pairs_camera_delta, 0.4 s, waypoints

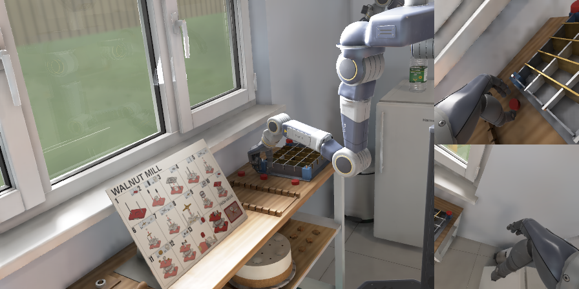R 607 -413 1848, 10 94 33, -65 -19 74, 96, tips 15 -12 123, 21 106 124, 4 106 125, -13 107 122, -28 104 102. L 182 96 1684, 10 94 32, 64 18 -74, 38, tips 15 -21 124, 23 -73 126, 7 -73 126, -10 -40 66, -21 -39 60. Base. Camera 706, -10 -94 -33

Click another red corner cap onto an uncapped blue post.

R: position x=+0 y=+0 z=+0 | L: position x=+3 y=+25 z=+9 grip=+1 thumb thumb_x=+0 thumb_y=-1 thumb_z=+0 index index_x=+0 index_y=+0 index_z=+0 middle middle_x=+0 middle_y=+0 middle_z=+0 ring ring_x=+0 ring_y=+0 ring_z=+0 little little_x=+0 little_y=+0 little_z=+0 | base forward=+0 left=+0 turn_left=+0.0
